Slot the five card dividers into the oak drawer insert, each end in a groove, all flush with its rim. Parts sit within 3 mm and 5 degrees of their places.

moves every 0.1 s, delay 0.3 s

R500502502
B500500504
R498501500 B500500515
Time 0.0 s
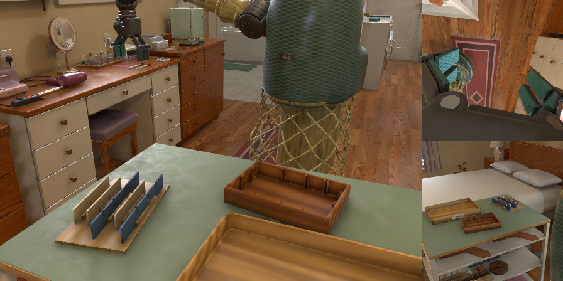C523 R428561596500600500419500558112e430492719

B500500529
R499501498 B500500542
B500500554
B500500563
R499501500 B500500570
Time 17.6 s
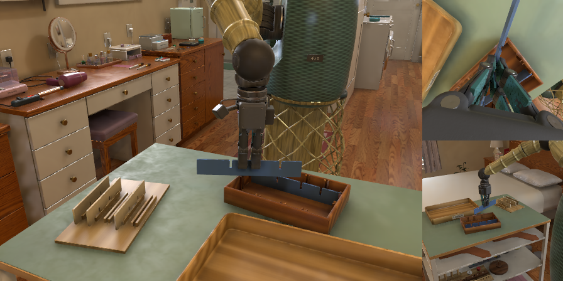C523 R526591441499600500511500599003e486479542

R518522502500513500500
R505516501500505499500
R501507500
hold
hold
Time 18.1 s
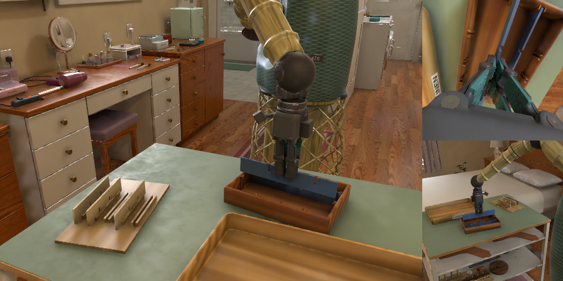C523 R546600444499600500554500584003e504474536

hold
hold
R498500500
R498500501
hold
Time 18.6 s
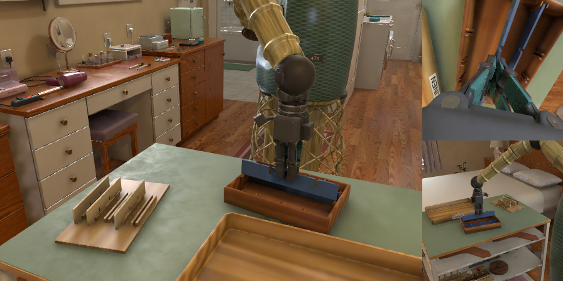C523 R546600444500600500553500585003e505475536

R498501500
hold
hold
R500502500500501500500
R500505500499501500500
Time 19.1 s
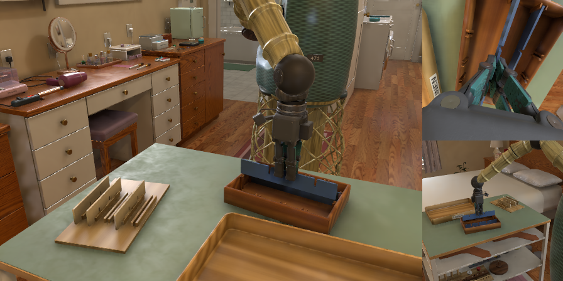C523 R546600444500600500553500585003e505475536

R500508500
R499511500
R499515500
R498519500
R499520500e520508490
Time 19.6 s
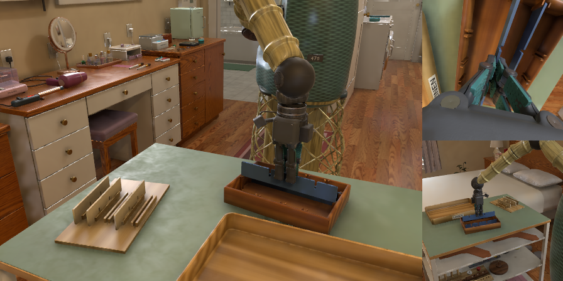C523 R546602444500600499554501584003e505475535

R499518500
R499513500
R499507500
R499504500
hold
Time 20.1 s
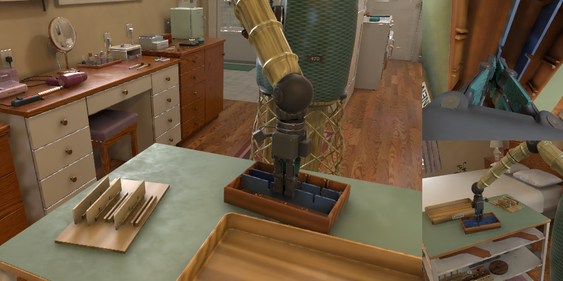C523 R546611444500600499554501584003e506481533

hold
R499502500500500500516
hold
hold
hold
R499493500
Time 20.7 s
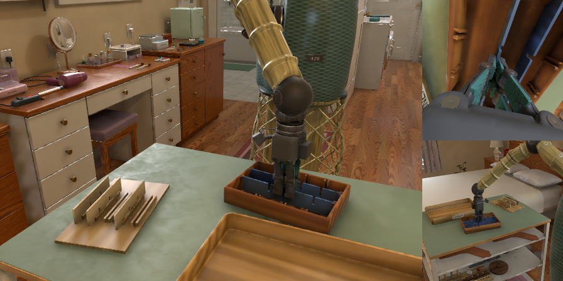C523 R546612444500600499554501584006e506481532

R498480500
R489469499500495500500e507481507
R473463496500485500500e492485510
R456472494501475500500e480495510
R444486492501468500500e474506508
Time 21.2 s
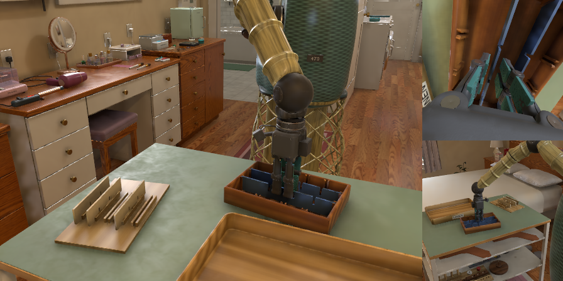C523 R546608444500600499554501584022e506479533

R439497490501464500500e473514506
R437501490501463500500e475517505
R437502491500463500500e477517505
R437502491500463500500e480516505
R437502491500463500500e483516504
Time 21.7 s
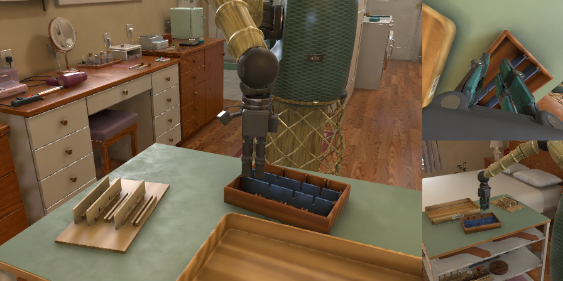C523 R523596441500600500509501600022e486481541

R437502491500463500500e486515503
R437502492500463500500e489515501
R438502491500464500500e492515501
R440504490500464500500e496516498
R442507490500464501500e499516496
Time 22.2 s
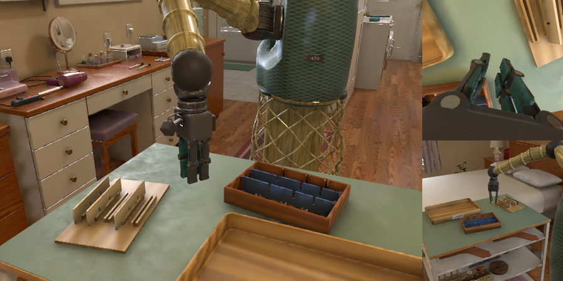C523 R488596436501600500443500582022e467496546

R450511492499469501500
R466517494499480500500
R483516496500490500500
R495509497500496501500
hold
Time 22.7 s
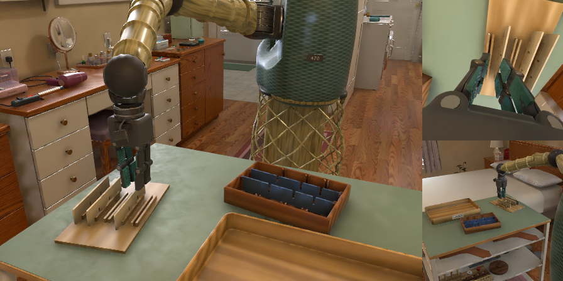C523 R457598432501600500405501531022e460511547

hold
hold
hold
R500502499
R501502498
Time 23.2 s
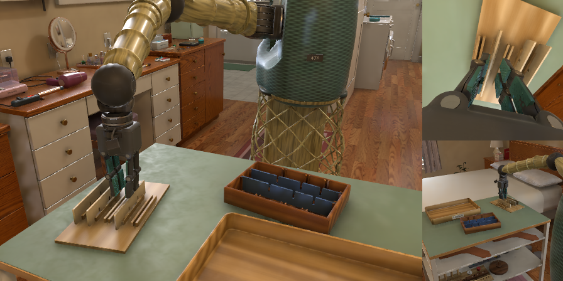C523 R453601431500600500402500522022e460515546

R501502498
hold
hold
hold
R500511499500499499500
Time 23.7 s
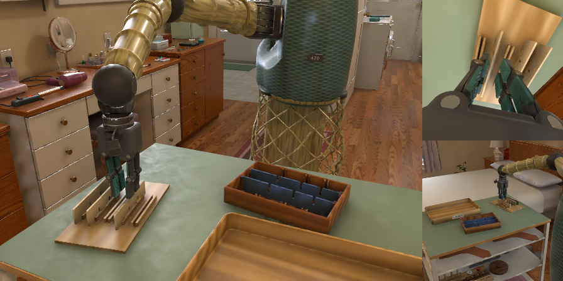C523 R453602431500600500402500522022e461515546

R500520499
R499524499
R499520499
R500512500
hold
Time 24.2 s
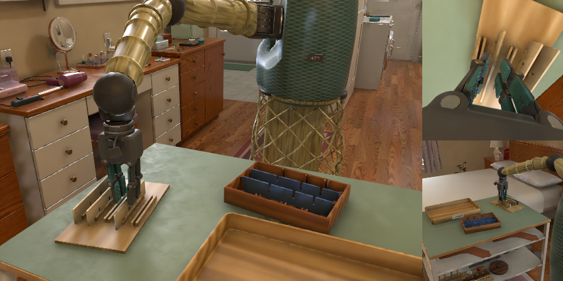C523 R453607431501600500402501521022e461517545

R500501499
R500502499499500500478
hold
R499501499
hold
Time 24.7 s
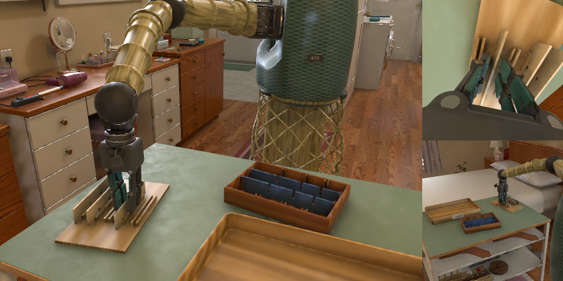C523 R453611431501600500402501521022e461519544

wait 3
R499501499
hold
hold
R499501499
hold
hold
R499488499
R501474499e504473501
R509460501e503465505
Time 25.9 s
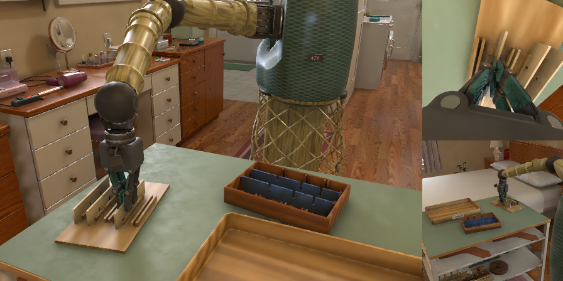C523 R453611431501600499402501521003e461519545

R520457502501502500500
R536467503501504500500
R552484505501506500500
R558496506501506499500e517469497
R559499506500506499500e519473494
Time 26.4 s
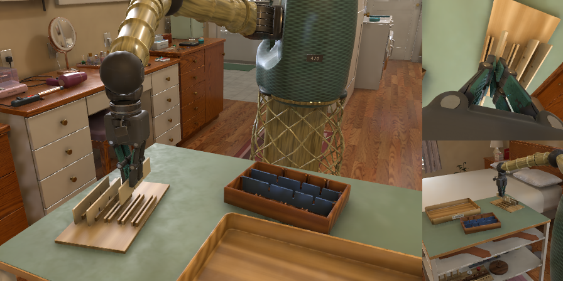C523 R459593431500600499403500523003e460510548

R559501507500506499500e524473491
R561501506500506499500e529474488
R561501506500507499500e531477486
R560501506500507499500e535478484
R559501507501506499500e538479483
